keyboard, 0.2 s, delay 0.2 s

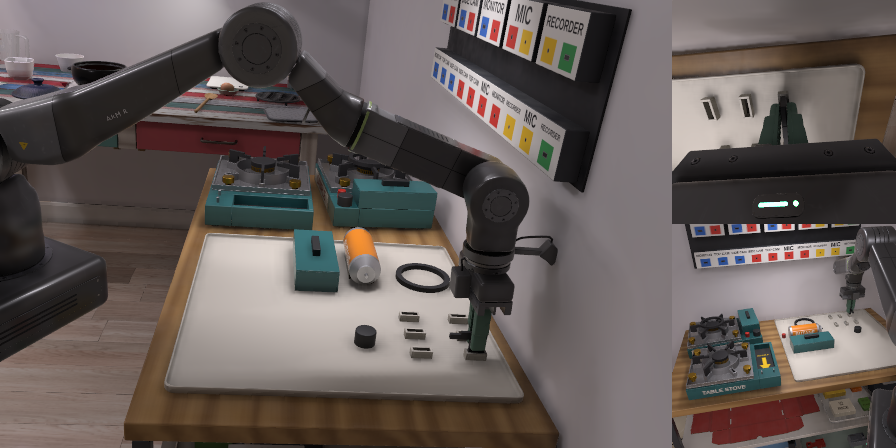R 255 494 791, 7 100 1, 8 0 -100, 8. Base. Camera 532, 4 39 92, 100 -10 0

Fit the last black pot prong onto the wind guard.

> r8 x7
